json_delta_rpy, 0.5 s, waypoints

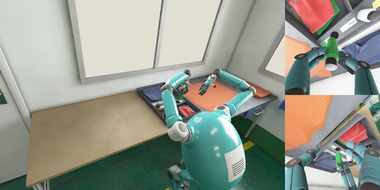R 422 -343 988, 24 25 -94, -71 71 1, 68, tips 0 -43 145, 12 42 146, -12 42 146. L 520 -191 961, 19 -18 -96, 68 74 -1, 28, tips 0 22 145, 12 -22 146, -12 -25 146. Base. Camera -351 818 1727, 70 -45 -55, -49 -87 8

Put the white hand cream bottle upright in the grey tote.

{"right": {"position": {"x": -0.7, "y": -0.2, "z": 0.0}, "thumb": {"thumb_x": 0.0, "thumb_y": -0.2, "thumb_z": 0.0}, "index": {"index_x": 0.0, "index_y": -0.3, "index_z": 0.0}, "middle": {"middle_x": 0.0, "middle_y": -0.3, "middle_z": 0.0}}, "left": {"position": {"x": 2.6, "y": 8.5, "z": -30.5}, "rotation": {"roll": 1.0, "pitch": 0.4, "yaw": 0.0}, "grip": 0.11, "thumb": {"thumb_x": 0.0, "thumb_y": -13.2, "thumb_z": -5.0}, "index": {"index_x": 0.0, "index_y": 9.8, "index_z": -2.9}, "middle": {"middle_x": 0.0, "middle_y": 12.2, "middle_z": -3.1}}, "base": {"forward": 0.0, "left": 0.1, "turn_left": 0.0}}
